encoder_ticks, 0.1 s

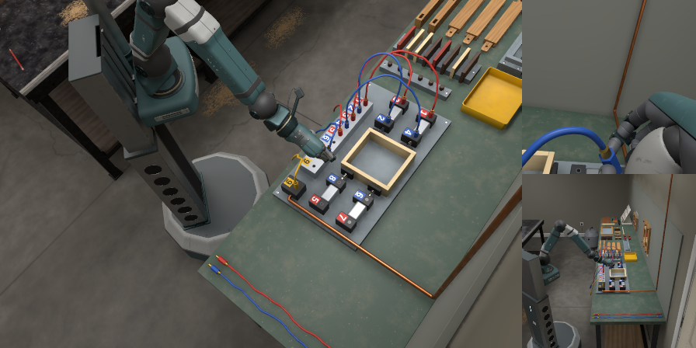R joints 47 25 120 -19 38, 485 -409 1046, 52 -2 -85, 22 -96 16, 2, tips 14 34 106, 19 57 109, 7 45 63. Torso joints 694. Base. Camera 326 -1014 2100, -3 50 -87, 96 -22 -16
2583,2333,3417,1827,2480,2,14,34,106,19,57,109,7,45,63,694,0,0,2048

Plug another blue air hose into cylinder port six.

2586,2436,3337,1767,2538,0,21,55,94,24,35,91,7,45,63,694,0,0,2048
